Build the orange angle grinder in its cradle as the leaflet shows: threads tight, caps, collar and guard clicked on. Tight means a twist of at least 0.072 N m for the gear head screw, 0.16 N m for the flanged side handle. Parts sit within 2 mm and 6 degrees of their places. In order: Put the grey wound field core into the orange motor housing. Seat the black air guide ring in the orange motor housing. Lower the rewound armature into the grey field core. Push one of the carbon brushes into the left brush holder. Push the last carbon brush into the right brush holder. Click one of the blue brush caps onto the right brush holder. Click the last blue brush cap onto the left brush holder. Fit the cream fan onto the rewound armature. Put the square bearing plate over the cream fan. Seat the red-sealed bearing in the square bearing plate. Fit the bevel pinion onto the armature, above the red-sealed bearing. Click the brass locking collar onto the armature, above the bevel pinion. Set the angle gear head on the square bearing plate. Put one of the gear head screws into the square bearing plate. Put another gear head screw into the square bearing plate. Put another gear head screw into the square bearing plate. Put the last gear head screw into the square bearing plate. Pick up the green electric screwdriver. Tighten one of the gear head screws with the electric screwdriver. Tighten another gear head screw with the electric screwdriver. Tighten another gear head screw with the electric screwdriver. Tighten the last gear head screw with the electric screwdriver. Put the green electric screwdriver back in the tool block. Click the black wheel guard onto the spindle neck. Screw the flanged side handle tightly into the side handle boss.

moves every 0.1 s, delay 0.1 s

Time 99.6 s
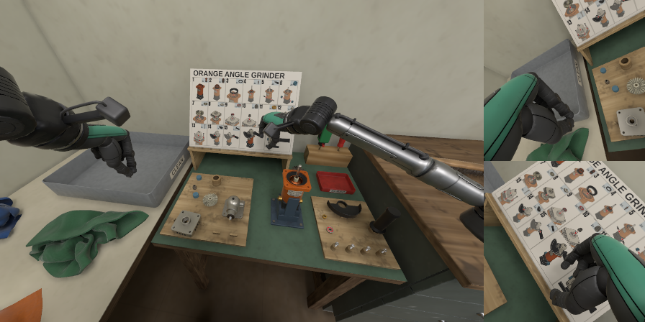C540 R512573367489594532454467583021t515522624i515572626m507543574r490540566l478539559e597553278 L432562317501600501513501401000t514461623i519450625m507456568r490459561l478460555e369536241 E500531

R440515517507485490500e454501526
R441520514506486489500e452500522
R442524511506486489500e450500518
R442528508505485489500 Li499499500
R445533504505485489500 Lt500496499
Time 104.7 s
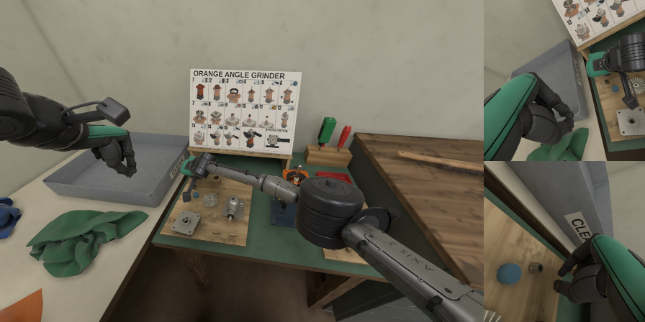C540 R449619369514587548408493539000t515536625i516557625m506544574r490540566l479539559e532560289 L432562317501600501513501401000t514462623i519451625m507456568r490459561l478460555e369537241 E500531

hold
R500496491500505500500t500496499i500504500
R500492481499511500500t500490499i499509500
R501489472499517500500t500486500i499514500
R502488467500521500500
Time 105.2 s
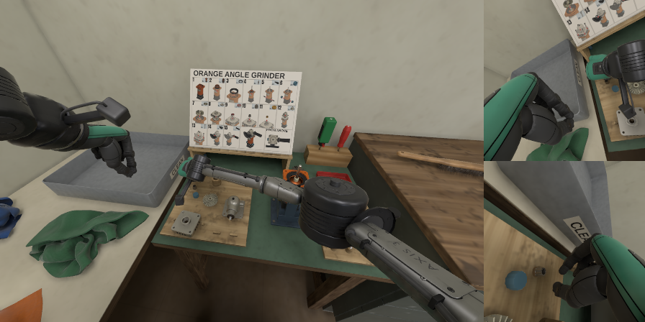C540 R449617363519587546413494549009t515530624i515563625m506544574r490540566l479539559e534561290 L432562317501600501513501401000t514462623i519451625m507456568r490459561l478460555e369537241 E500531

R501491467501521499500
R501497471501519499500
R500506480501513499500
R500511489500507499500
R501509496500503499500e494500499
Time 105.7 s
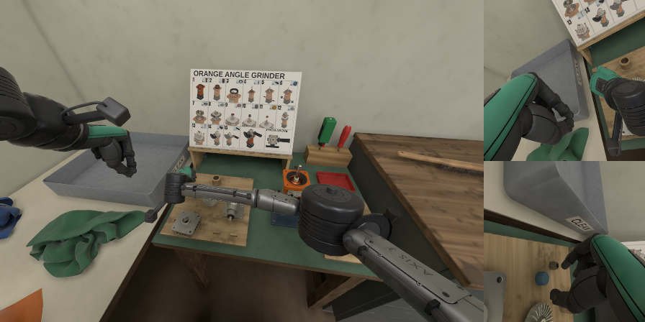C540 R450616349532586539432492573021t515522625i515572625m506544574r490540566l479539559e533564288 L432562317501600501513501401000t514462623i519451625m507456568r490459561l478460555e369537241 E500531

hold
hold
hold
hold
R499505499
R498510499
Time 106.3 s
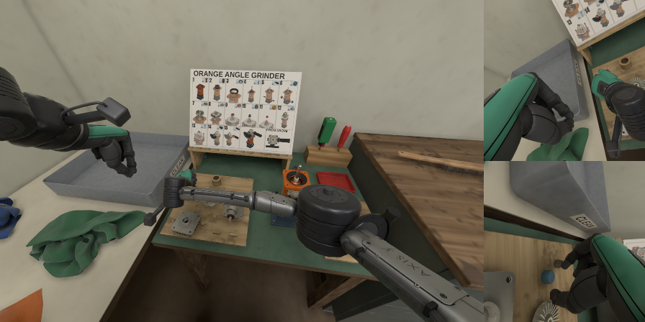C540 R450618349533586539433493574021t515522625i515572625m506544574r490540566l479539559e532564288 L432562317501600501513501401000t514462623i519451625m507456568r490459561l478460555e369537241 E500531

R498512499
R499511500
Li500498500
hold
Rt501504500i500498500
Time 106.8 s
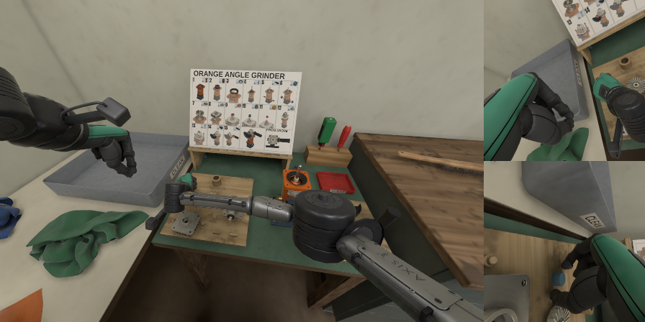C540 R449623348533586539433493574021t515522625i515572625m506544574r490540566l479539559e530566286 L432562317501600501513501401000t514462623i519451625m507456568r490459561l478460555e369537241 E500531

Rt500510500i500492500
Rt500513500i500489500
Rt500506500i500489500
R500500500t500501500i500499500
Rt501505498i501496498m500500499
Rt502511496i502492497m500500497r500500497l500500498
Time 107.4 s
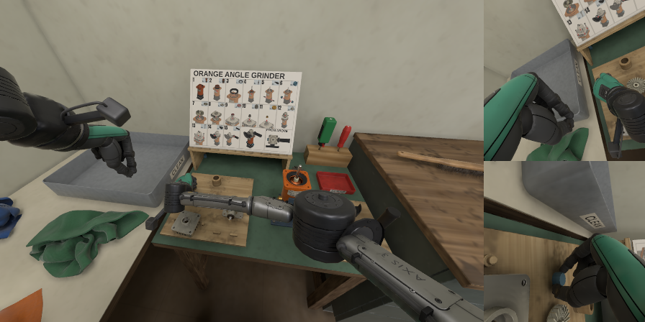C540 R449623349533586539433493574009t514530625i515564626m506544574r490540566l479539559e530566286 L432562317501600501513501401000t514462623i519451625m507456568r490459561l478460555e369537241 E500531

Rt502514495i502488496l501500497
Rt501512496m500500497r500500497
Rm500500497r500500497l501501497
Rt501511497m500500497r500500497
Rt501507498i501492498m500500497r500500497l500500498
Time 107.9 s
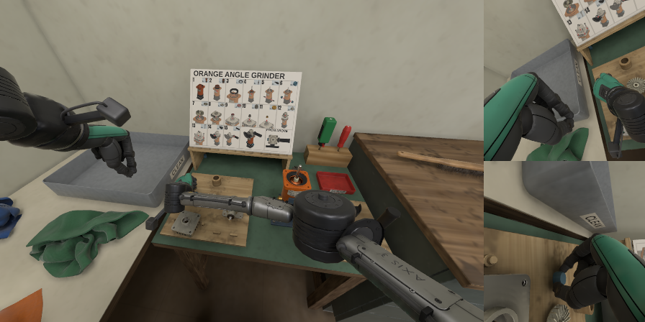C540 R449623349533586539433493574006t515533624i516563625m506544570r490540562l479539556e530566286 L432562317501600501513501401000t514462623i519451625m507456568r490459561l478460555e369537241 E500531

Rt500504499i500495499m500500497r500500497l500500498
R501498500t501504499m500500497r499501498l500501498
R502491501500501500500l500501499
R505484503500501502500r499502500l500501500
R514481508500503506500
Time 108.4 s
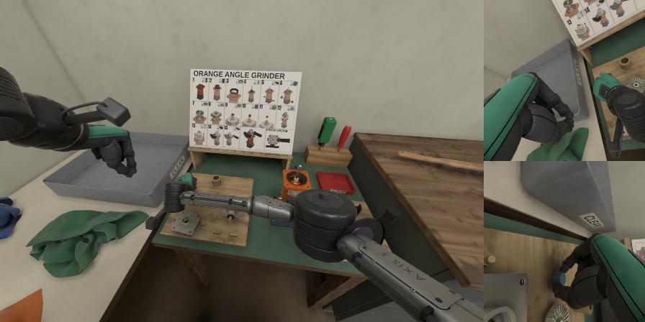C540 R450621349533586538433493574008t515532624i515564625m507544566r490541558l479540553e531565287 L432562317501600501513501401000t514462623i519451625m507456568r490459561l478460555e369537241 E500531

R524480512500504510500
R534476514500506513500t500506498i501494498
R542472514499507516500t500507498i501493498r500500499e554498505
R549469512498508519500t500508498i501492498m500500499r500501498l500500499e561497500
R553466508498509520500t500510498i501491498m500500498l500501498e563498494
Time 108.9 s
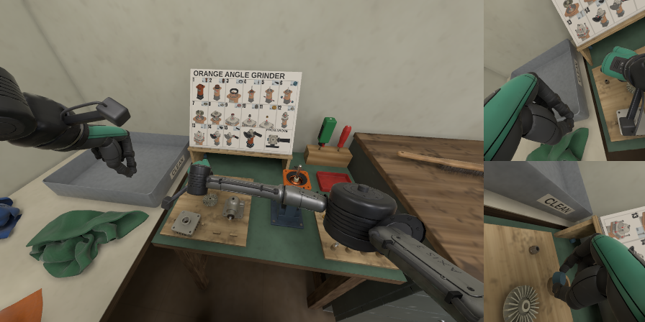C540 R463609354518591536442480579008t515531624i515563625m507544565r490542558l479541553e550565290 L432562317502600501513501401000t514462623i519451625m507456568r490459561l478460555e369537241 E500531

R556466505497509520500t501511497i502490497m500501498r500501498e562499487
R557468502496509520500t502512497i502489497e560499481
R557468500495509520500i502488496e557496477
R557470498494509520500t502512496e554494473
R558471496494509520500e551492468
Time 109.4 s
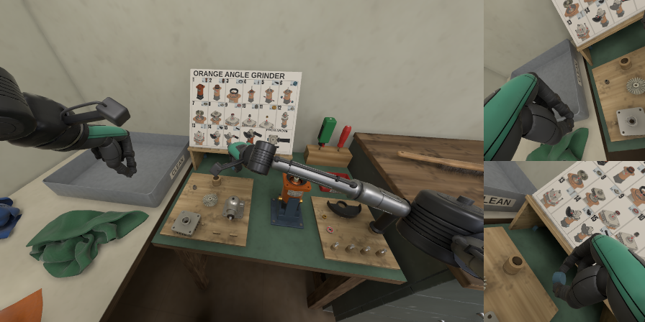C540 R492592357488595530466467588007t515532624i516563625m507545563r490543556l478542551e583563283 L432562317502600501513501401000t514462623i519451625m507456568r490459561l478460555e369537241 E500531

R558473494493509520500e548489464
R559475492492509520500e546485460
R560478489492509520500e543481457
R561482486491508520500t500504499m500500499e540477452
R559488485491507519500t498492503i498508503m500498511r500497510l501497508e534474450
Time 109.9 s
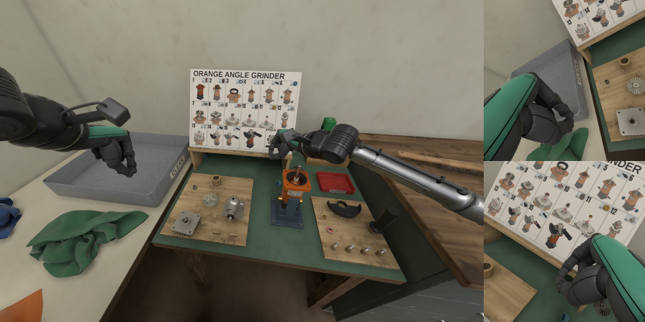C540 R522577353459588524493471595000t516541621i517554622m507545563r490543556l478542551e609556263 L432562317502600501513501401000t514462623i519451625m507456568r490459561l478460555e369537241 E500531

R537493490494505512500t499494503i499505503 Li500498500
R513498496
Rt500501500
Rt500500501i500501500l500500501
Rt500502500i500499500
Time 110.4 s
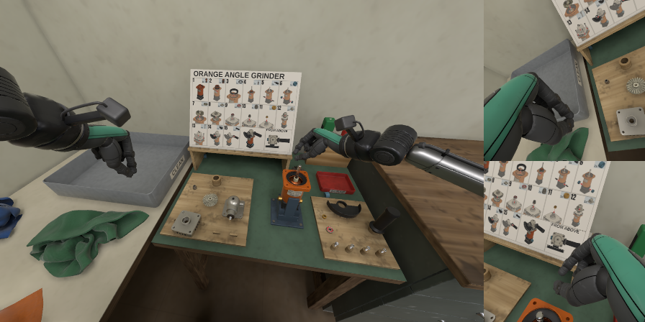C540 R538574348445581520505479598000t515536624i516559625m507543574r490540566l479539559e618549249 L432562317501600501513501401000t514462623i519451625m507456568r490459561l478460555e369537241 E500531

Rt501506498i501494498m500500498r500501498l500500499
R502500499501499499500t500499500i500499500m500500499r500500499l500500499
R507502500503495496500m500500501r500500501l501500500
R513505501505490493500t500491501i499508501r500500501l500500501
R518507501507485491500t500489501i499511501l500500501
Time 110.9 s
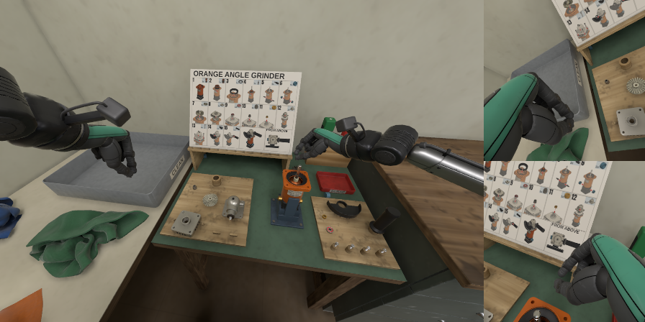C540 R539574348447582520501477597000t515537624i516557625m507543573r490540565l479539559e618549248 L432562317501600501513501401000t514462623i519451625m507456568r490459561l478460555e369537241 E500531

R521510501508483489500t500491500
R521512501508483489500
R520515501508483489500
R520517502508481489500
R521519502507480488500
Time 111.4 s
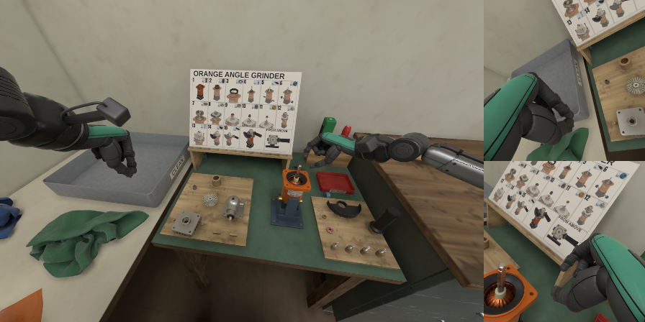C540 R551582349459589517464466587015t515526624i515568626m507543575r490540566l478539560e620548245 L432562317501600501513501401000t514462623i519451625m507456568r490459561l478460555e369537241 E500531

R522521501506479487500
R522522501506478487500
R523523501506475487500
R524526501506474486500
R524527502505473485500
